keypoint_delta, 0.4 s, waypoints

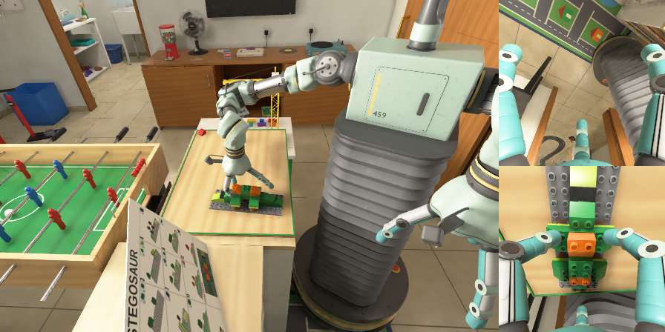R -67 629 671, -1 100 2, 60 -1 80, 109, tips 0 -36 147, 33 18 147, -98 57 126. L 270 368 221, 0 100 0, -84 0 54, 142, tips 0 82 147, 71 -41 147, -71 -41 147. Base. Camera 708, -3 62 78, 100 5 0

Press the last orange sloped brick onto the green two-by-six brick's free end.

R500491499503500504497500497t500502500i497498500m500500500 L500500499 B499500500
